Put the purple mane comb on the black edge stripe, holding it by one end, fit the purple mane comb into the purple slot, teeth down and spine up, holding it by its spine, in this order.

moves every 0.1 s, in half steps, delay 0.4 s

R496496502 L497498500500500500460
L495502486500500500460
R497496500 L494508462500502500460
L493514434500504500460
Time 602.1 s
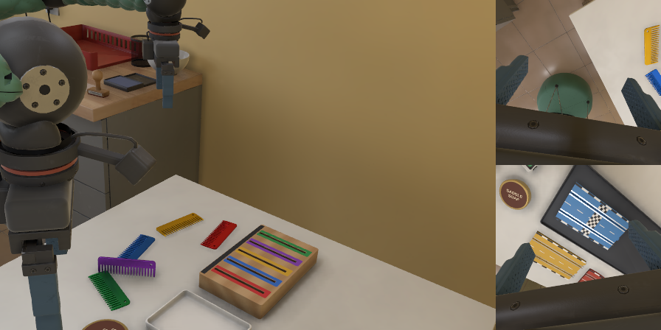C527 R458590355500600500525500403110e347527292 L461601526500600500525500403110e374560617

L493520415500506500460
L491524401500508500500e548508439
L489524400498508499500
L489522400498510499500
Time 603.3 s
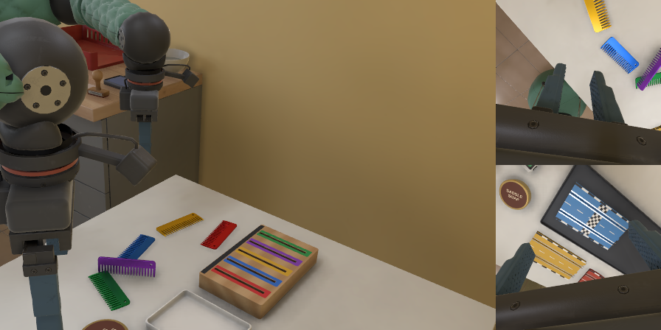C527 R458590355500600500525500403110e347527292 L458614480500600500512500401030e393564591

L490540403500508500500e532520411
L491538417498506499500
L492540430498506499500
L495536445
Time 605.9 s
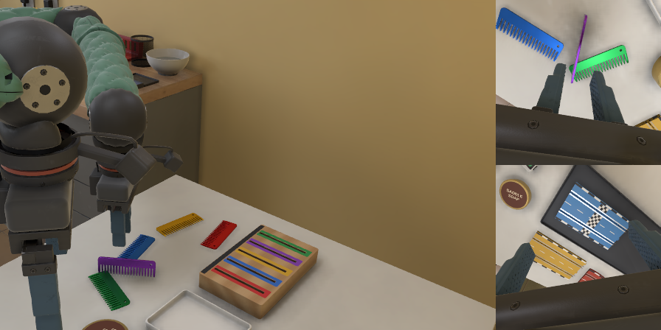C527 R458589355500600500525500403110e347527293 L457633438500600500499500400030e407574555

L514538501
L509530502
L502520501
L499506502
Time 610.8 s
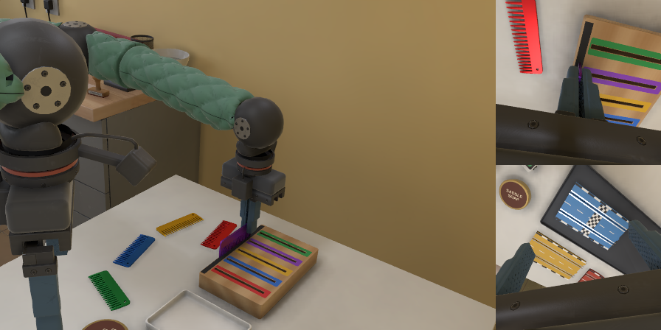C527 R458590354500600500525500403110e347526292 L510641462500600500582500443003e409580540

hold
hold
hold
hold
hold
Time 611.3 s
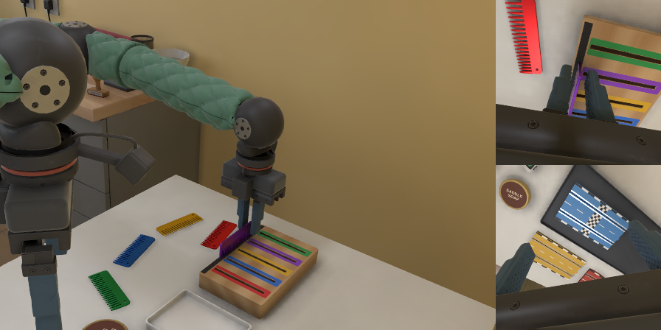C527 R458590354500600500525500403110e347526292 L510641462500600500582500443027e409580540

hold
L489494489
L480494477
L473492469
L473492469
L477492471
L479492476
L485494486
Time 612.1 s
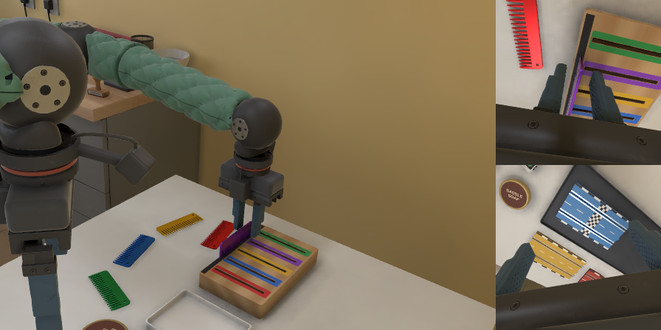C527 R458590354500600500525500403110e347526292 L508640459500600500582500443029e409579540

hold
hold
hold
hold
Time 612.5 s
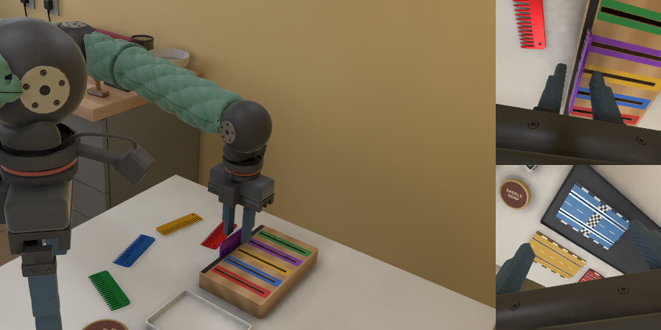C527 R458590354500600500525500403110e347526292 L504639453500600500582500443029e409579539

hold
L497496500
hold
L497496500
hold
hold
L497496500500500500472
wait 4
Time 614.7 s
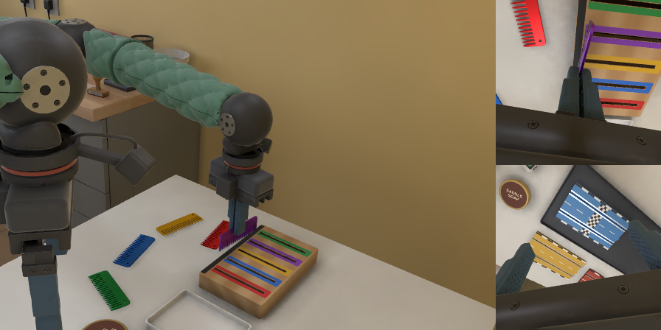C527 R458589354500600500525500403110e347526292 L505634452500600500566500425002e410576536

Re513500505 L523500503498570499500e501514437
L524496501500568497500
L523498503501566498500
L523498500501566498500
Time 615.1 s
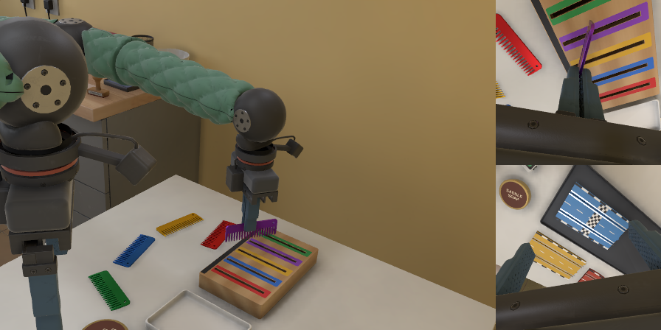C527 R458589354500600500525500403110e347525292 L510633452500600500530500404002e410576531

L519504502500558500500
L514510501500548500500
L508514503501534498500
L500514503500524497500
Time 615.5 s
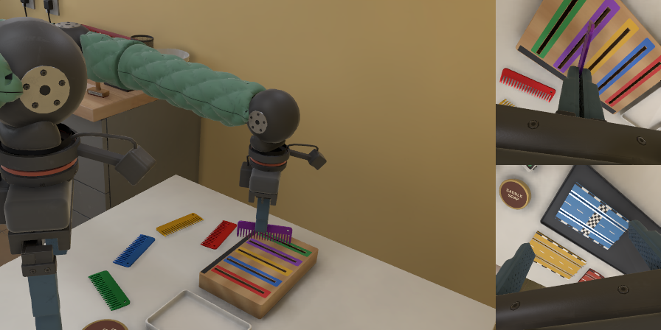C527 R458589354500600500525500403110e347525292 L517633453500600500475500403002e410577522

L498508503
hold
L494496501500500500500
hold
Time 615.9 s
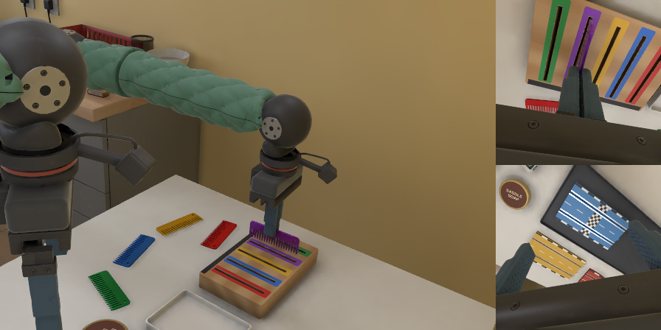C527 R458590354500600500525500403110e347525292 L520636452500600500446500416002e410579517

hold
L495498503
L493500505
L493502505
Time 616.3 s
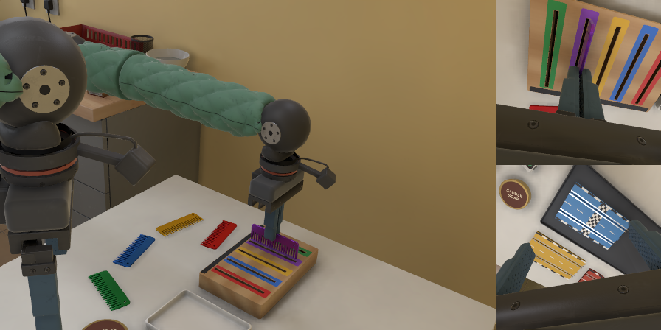C527 R458590354500600500525500403110e347525292 L520637453500600500443500418002e410580517

L493502502
L494504501
L494506501
L496508502
L496508502
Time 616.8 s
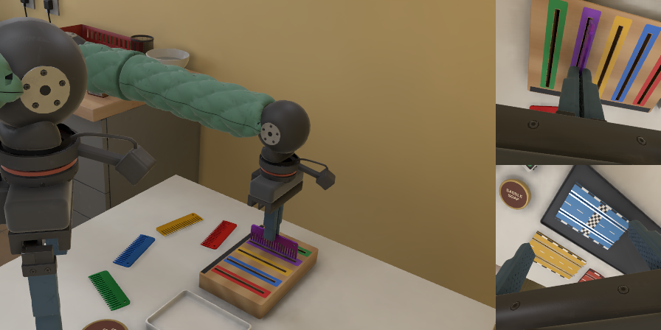C527 R458590354500600500525500403110e347525292 L520638453500600500444500417002e410580518

L494510501
L493510502
L495508503
L496506502
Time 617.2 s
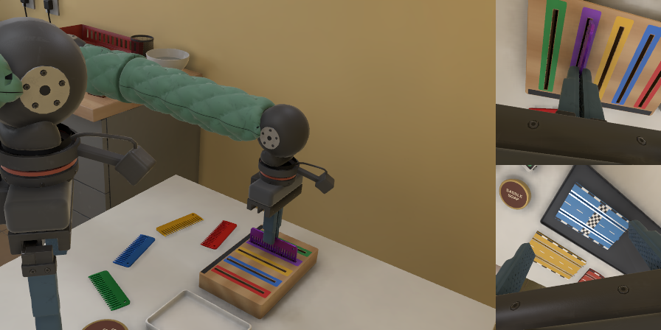C527 R458590354500600500525500403110e347525292 L520640453500600500444500417002e410582517

L494508501
L494506501
hold
hold
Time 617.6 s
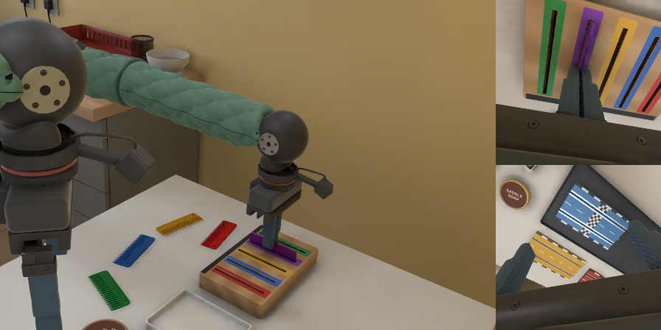C527 R458590354500600500525500403110e347525292 L520643453500600500444500417002e410583517

L496502502500500500540
L496500502500500500540
L495498503500500500540
L495496503500500500540
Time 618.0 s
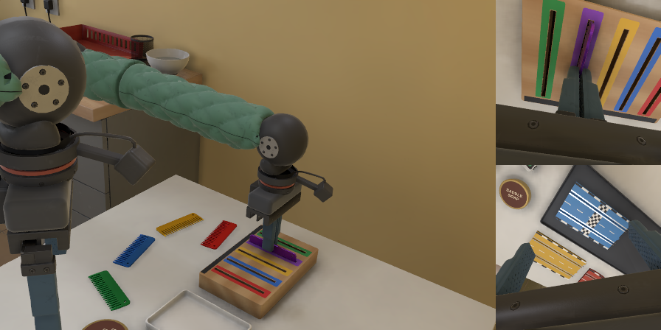C527 R458589354500600500525500403110e347525292 L520644453500600500443500418002e409583517

L495490503500500500540
L496478502498500499524e499492459
L496464502
L495440503500500500500
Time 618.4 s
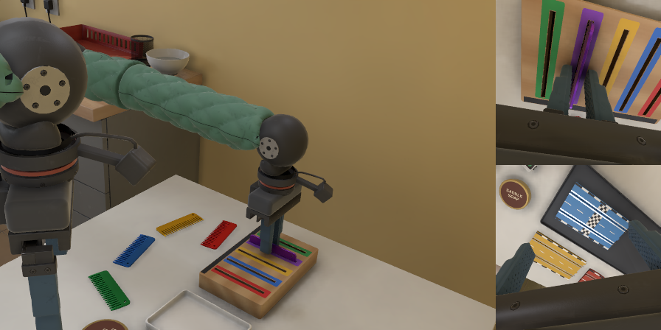C527 R458590354500600500525500403110e347525292 L520644453500600500443500418028e409584517

L493422502
L494414501
L494420501
L493434502
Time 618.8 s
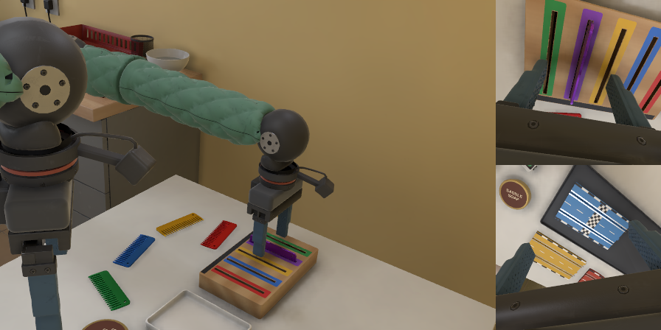C527 R458589354500600500525500403110e347525292 L520639453500600500443500418070e410579518

L495452503
L495472503
hold
hold
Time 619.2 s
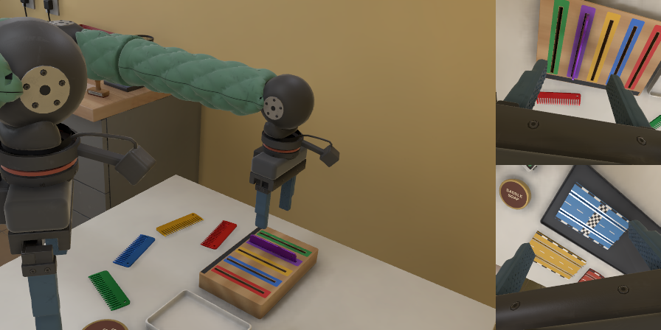C527 R458590354500600500525500403110e347525292 L520623453500600500443500418070e409572517

hold
hold
hold
hold
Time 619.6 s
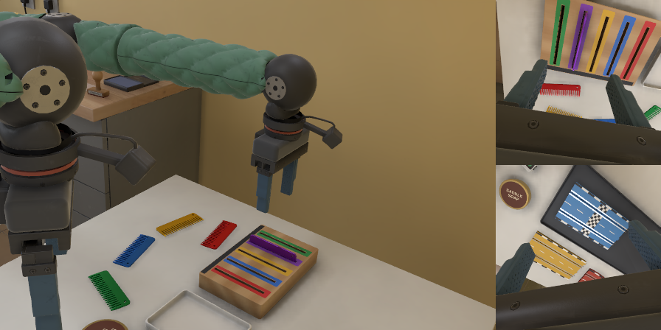C527 R458590354500600500525500403110e347525292 L520619453500600500443500418070e409570516

hold
hold
hold
hold
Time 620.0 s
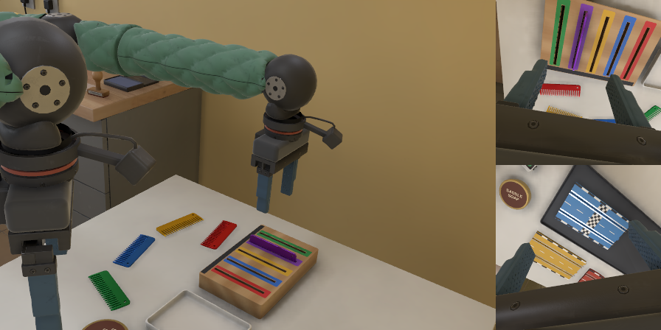C527 R458590354500600500525500403110e347525292 L520619453500600500443500418070e409570516

hold
hold
hold
hold
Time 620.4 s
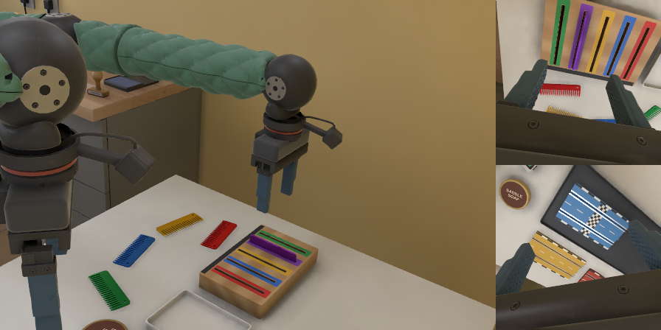C527 R458590354500600500525500403110e347525292 L520619453500600500443500418070e409570516

done
